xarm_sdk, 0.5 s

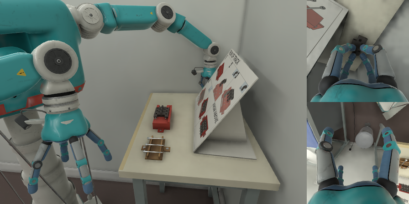R 399 44 149, 19 -12 -97, 2 99 -12, 126, tips 0 -73 123, 72 0 123, 0 72 123, -72 0 123. L 195 808 39, 1 -1 -100, -95 -33 0, 19, tips 0 16 123, 16 0 124, 0 -16 123, -16 0 123. Base. Camera 724 -9 426, -70 57 -43, 65 76 -5
right.set_servo_cartesian([398.7, 43.6, 148.8, -173.1, 10.9, -179.8])
right.set_gripper_position(850)
right.move_thumb(0.0, -72.6, 123.2)
right.move_index(72.4, 0.0, 123.3)
right.move_middle(0.0, 72.4, 123.3)
right.move_ring(-72.4, 0.0, 123.3)
left.set_servo_cartesian([194.8, 807.9, 39.2, -179.9, -0.8, -71.0])
left.set_gripper_position(129)
left.move_thumb(0.0, 16.4, 123.2)
left.move_index(15.9, 0.0, 123.5)
left.move_middle(0.0, -16.1, 123.0)
left.move_ring(-16.0, 0.0, 122.9)
base.move(0.0, 0.0, 0.0)

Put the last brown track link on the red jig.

right.set_servo_cartesian([398.6, 43.5, 148.9, -173.1, 10.9, -179.9])
right.move_index(72.3, 0.0, 123.3)
left.set_servo_cartesian([197.0, 806.9, 23.5, -180.0, -0.9, -50.6])
left.set_gripper_position(130)
left.move_thumb(0.0, 16.1, 123.0)
left.move_index(15.8, 0.0, 123.5)
left.move_middle(0.0, -16.3, 122.8)
left.move_ring(-15.8, 0.0, 122.9)
